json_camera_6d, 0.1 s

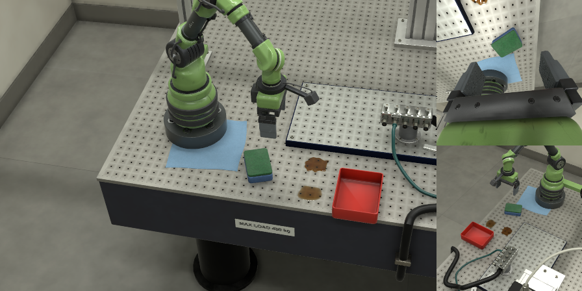R 133 -65 1697, 8 72 69, -26 68 -68, 94. Camera 1343, -8 -72 -69
{"arm": {"position": [0.133, -0.065, 1.697], "rotation": [0.961, 0.125, -0.248, -0.265, 0.683, -0.680], "gripper": 0.094}}

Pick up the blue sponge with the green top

{"arm": {"position": [0.133, -0.065, 1.697], "rotation": [0.961, 0.125, -0.248, -0.265, 0.683, -0.680], "gripper": 0.094}}
